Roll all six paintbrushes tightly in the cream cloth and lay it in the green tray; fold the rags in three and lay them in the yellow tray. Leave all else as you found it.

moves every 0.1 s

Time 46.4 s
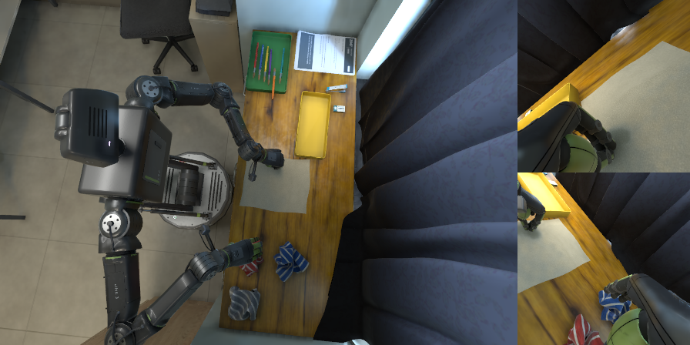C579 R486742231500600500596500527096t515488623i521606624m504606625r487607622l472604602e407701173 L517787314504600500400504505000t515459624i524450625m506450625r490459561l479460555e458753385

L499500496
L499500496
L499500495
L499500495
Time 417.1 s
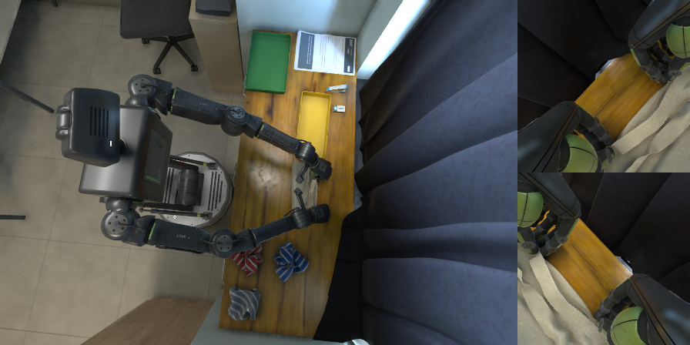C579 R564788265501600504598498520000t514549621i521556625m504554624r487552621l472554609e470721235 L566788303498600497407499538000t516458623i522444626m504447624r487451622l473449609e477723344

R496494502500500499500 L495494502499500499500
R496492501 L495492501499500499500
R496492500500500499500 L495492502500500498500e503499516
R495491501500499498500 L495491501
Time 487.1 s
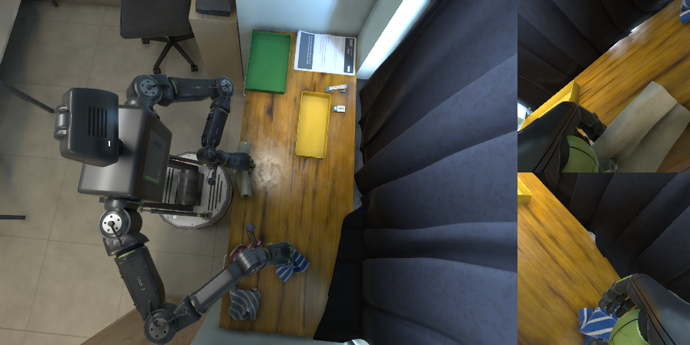C579 R518755229500600500599500514044t515518624i521576625m504576625r487577621l472579610e432702181 L484785310518598499402518507020t515471625i521436625m504436625r487441622l473440609e460748389

L504501501
L504501500
L505501500
L505501500
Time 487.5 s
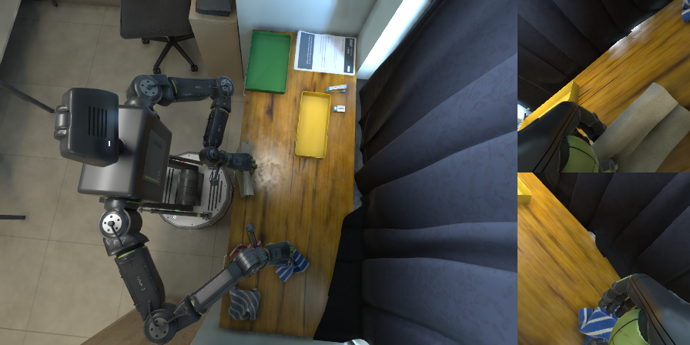C579 R518755229500600500599500514044t515518624i521576625m504576625r487577621l472579610e432702181 L486786310518598499402518507020t515471625i521436625m504436625r487441622l473440609e460748389

L505500501
L504500501500500501500
L504500501
L505501500
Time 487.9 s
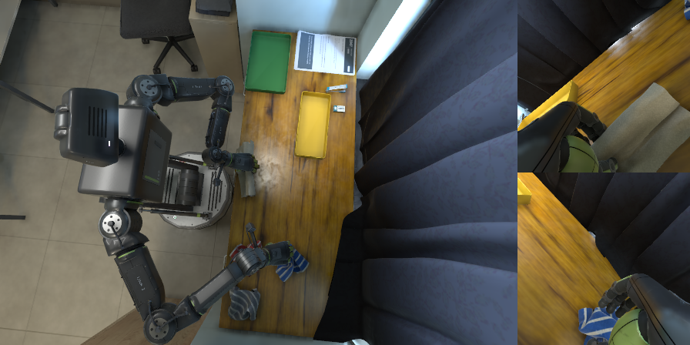C579 R518755229500600500599500514044t515518624i521576625m504576625r487577621l472579610e432702181 L488786310517599499402517507020t515471625i521436625m504436625r487441622l473440609e461747389

L505501500500501501500
L505500500
L504500501500500501500
L503501501e503497500
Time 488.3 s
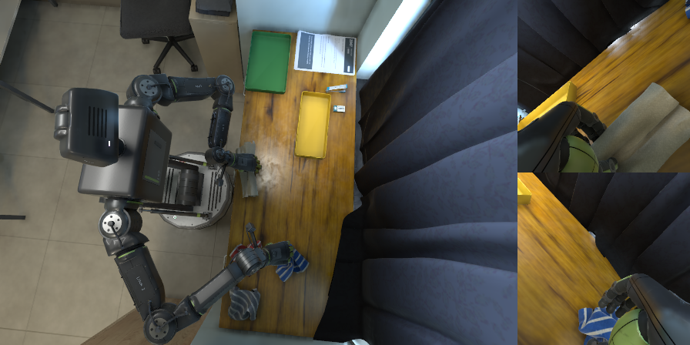C579 R518755229500600500599500514044t515518624i521576625m504576625r487577621l472579610e432702181 L491787310516599499402516508020t515471625i521435625m504436625r487441622l473440609e461746390

L502500501
L502500501
hold
hold
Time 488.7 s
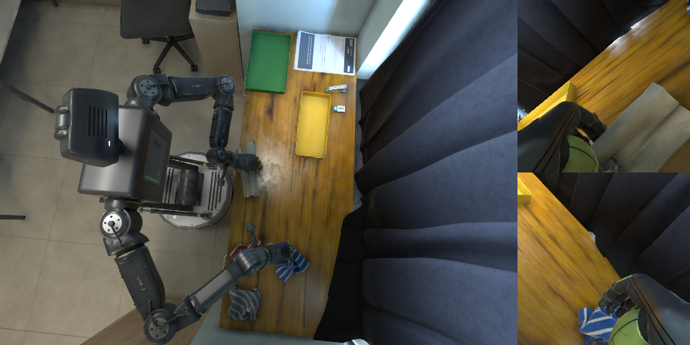C579 R518755229500600500599500514044t515518624i521576625m504576625r487577621l472579610e432702181 L492787310516599499402516508021t515472625i521435625m504436625r487441622l473440609e462746390

hold
hold
hold
hold
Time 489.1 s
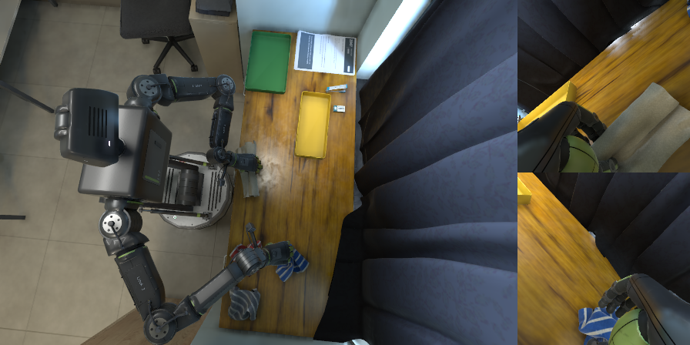C579 R518755229500600500599500514044t515518624i521576625m504576625r487577621l472579610e432702181 L492787310516599499402516508021t515472625i521435625m504436625r487441622l473440609e462746390

hold
hold
hold
hold
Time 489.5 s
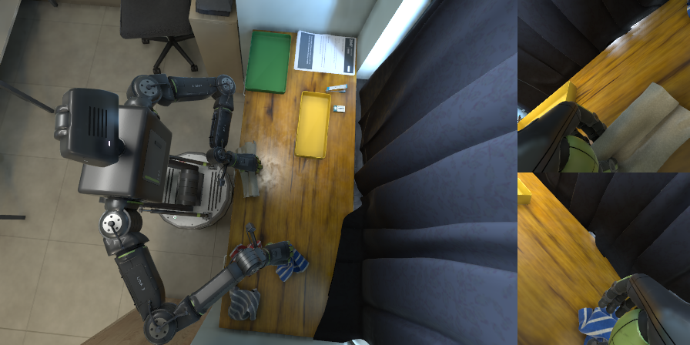C579 R518755229500600500599500514044t515518624i521576625m504576625r487577621l472579610e432702181 L492787310516599499402516508021t515472625i521435625m504436625r487441622l473440609e462746390

hold
hold
hold
Lr500498500l500497500
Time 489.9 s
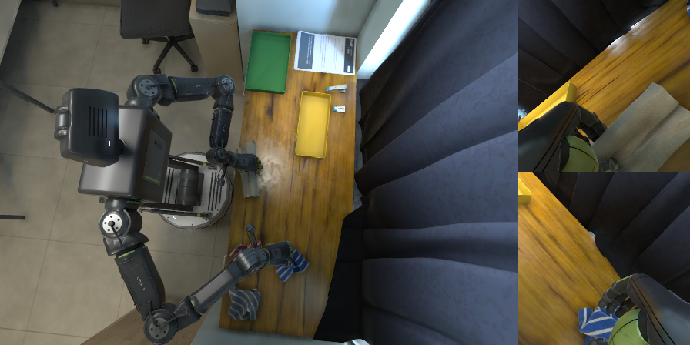C579 R518755229500600500599500514044t515518624i521576625m504576625r487577621l472579610e432702181 L492787310516599499402516508021t515472625i521435625m504436625r487441622l473440609e462746390

Lr500496500l500495500
Lt500499500r500495500l500495500
Lt500495499r500502500l500502500
Lt500491498i499504499m500501500
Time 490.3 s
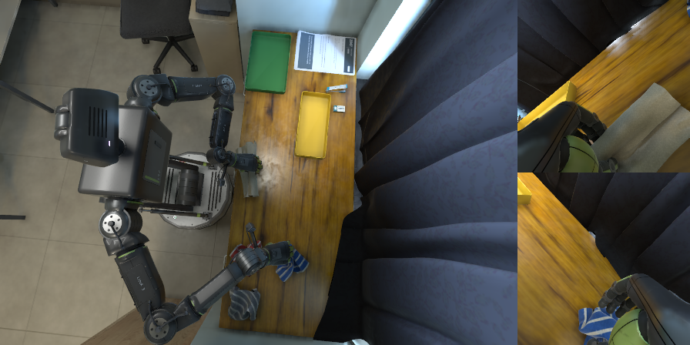C579 R518755229500600500599500514044t515518624i521576625m504576625r487577621l472579610e432702181 L492787310516599499402516508020t515471625i521435625m504436625r487437622l473435609e462746390

Lt501488497i499505499m500502500
hold
Lt501489497i500507498m500502499
Lr501502500l500501500
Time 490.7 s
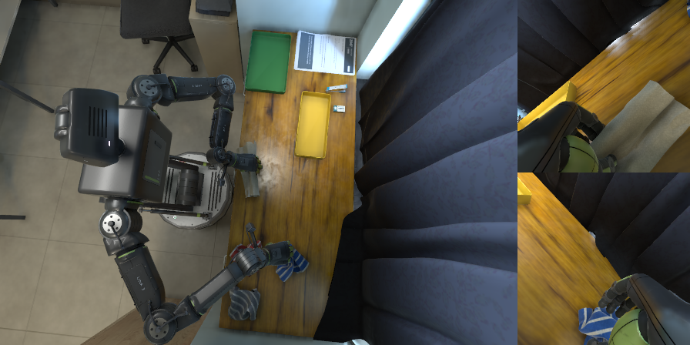C579 R518755229500600500599500514044t515518624i521576625m504576625r487577621l472579610e432702181 L492787310516599499402516508016t516467624i521435626m504437625r487440622l473439609e462746390

hold
hold
Lr500502499
Lt500490497
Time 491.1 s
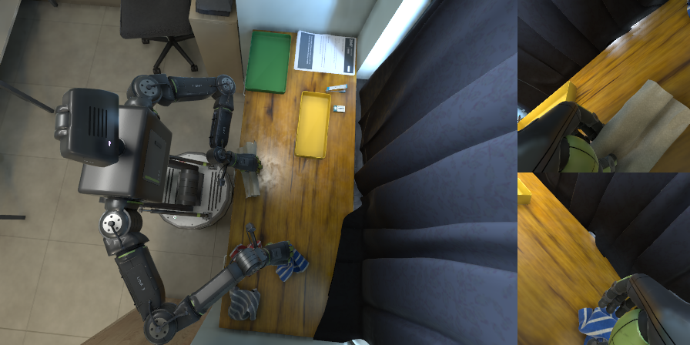C579 R518755229500600500599500514044t515518624i521576625m504576625r487577621l472579610e432702181 L492787310516599499402516507015t516467624i521436625m504437625r488440622l473439609e462746390

hold
hold
hold
hold
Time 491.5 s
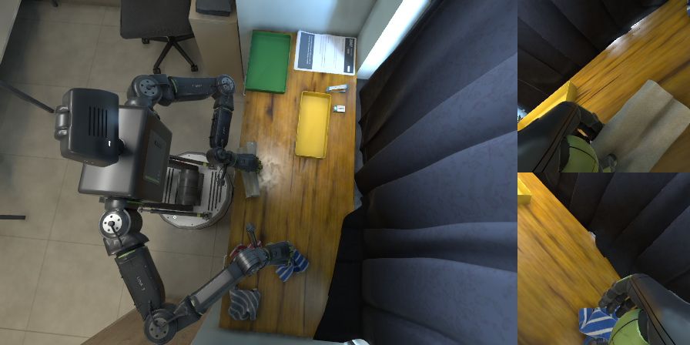C579 R518755229500600500599500514044t515518624i521576625m504576625r487577621l472579610e432702181 L492787310516599499402516508015t516467624i521436625m504437625r487440622l473439609e462746390

hold
hold
hold
hold
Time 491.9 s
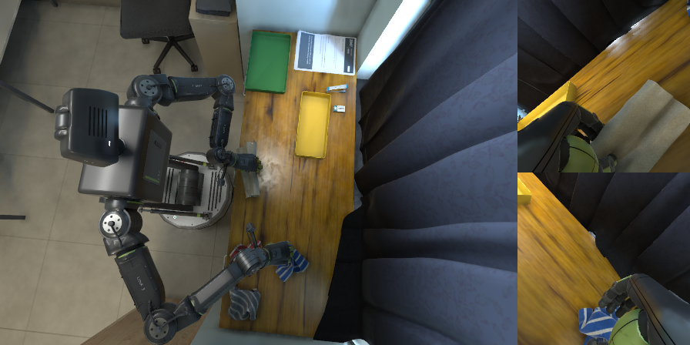C579 R518755229500600500599500514044t515518624i521576625m504576625r487577621l472579610e432702181 L492787310516599499402516508015t516467624i521436625m504437625r487440622l473439609e462746390

hold
hold
hold
hold
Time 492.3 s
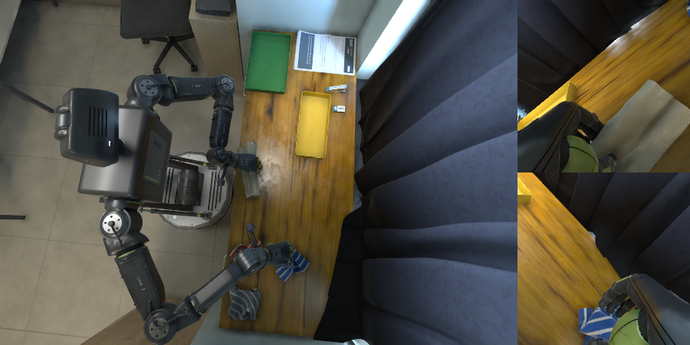C579 R518755229500600500599500514044t515518624i521576625m504576625r487577621l472579610e432702181 L492787310516599499402516508015t516467624i521436625m504437625r487440622l473439609e462746390

hold
hold
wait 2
L499498501
L499498500501500500500
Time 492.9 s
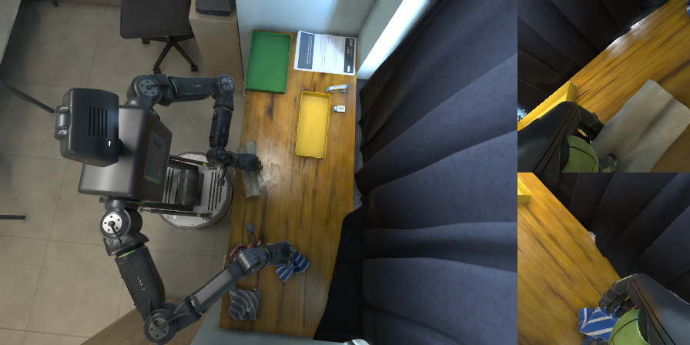C579 R518755229500600500599500514044t515518624i521576625m504576625r487577621l472579610e432702181 L491787310516599499402516508015t516467624i521436625m504437624r487440622l473439609e462746390

L499497500502499500500
L499497500502499500500
L500496501503499500500
L500495501503500499500
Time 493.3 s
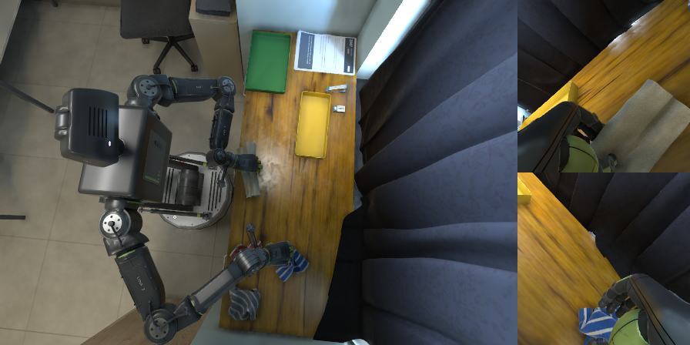C579 R518755229500600500599500514044t515518624i521576625m504576625r487577621l472579610e432702181 L492786310515599503401515507015t516467624i521436625m504437624r487440622l473439609e463746388

L500494500503500499500
L499494501
L500494501502500500500
L500494501
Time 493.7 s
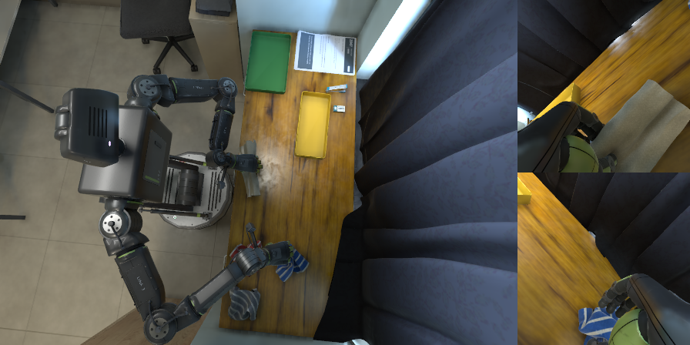C579 R518755229500600500599500514044t515518624i521576625m504576625r487577621l472579610e432702181 L492784310516598507402516508015t516467624i521436625m504437624r487440622l473439609e464745386

L500495501501501500500
L500495502
L501495502
L501494502501500500500
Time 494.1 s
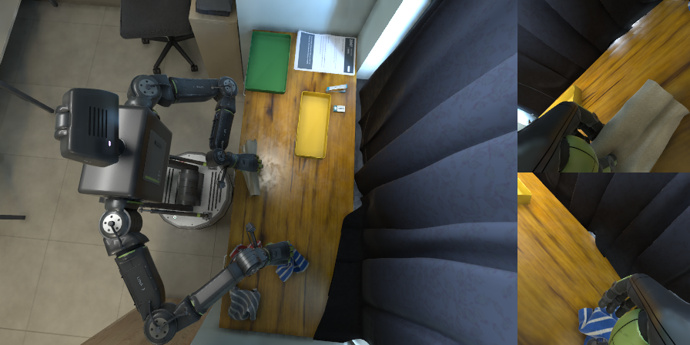C579 R518755229500600500599500514044t515518624i521576625m504576625r487577621l472579610e432702181 L492783310516598507402515509015t516467624i521436625m504437624r487440622l473439609e464744386

L500494502501501500500
L500494501
L500495501
L500496502501500500500
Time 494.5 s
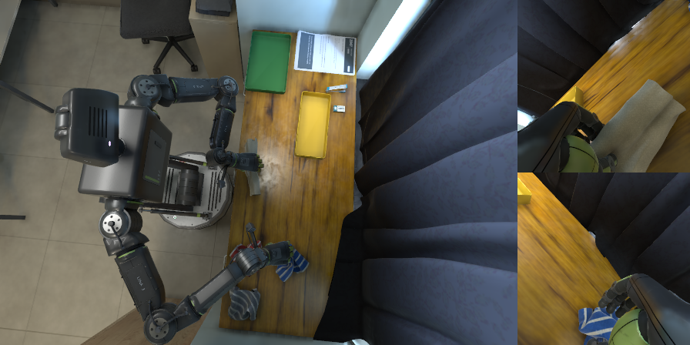C579 R518755229500600500599500514044t515518624i521576625m504576625r487577621l472579610e432702181 L493781310516598508402515510015t516467624i521436625m504437624r487440622l473439609e465743386

L500497502
hold
L499498501
hold
